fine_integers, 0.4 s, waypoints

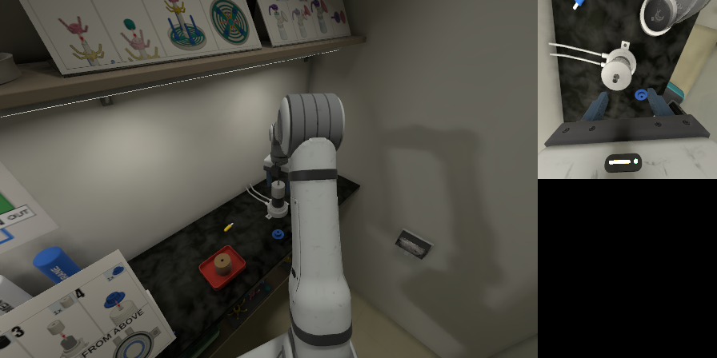R 599 -181 173, 1 0 -100, -77 -63 -1, 71. Base. Camera 3 116 726, 73 -31 -61, -39 -92 0
59854,-18138,17342,-28342,13449,-56,7131,0,0,0

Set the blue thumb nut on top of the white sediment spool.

51229,-14317,5846,-27850,14450,24,4563,12,0,0
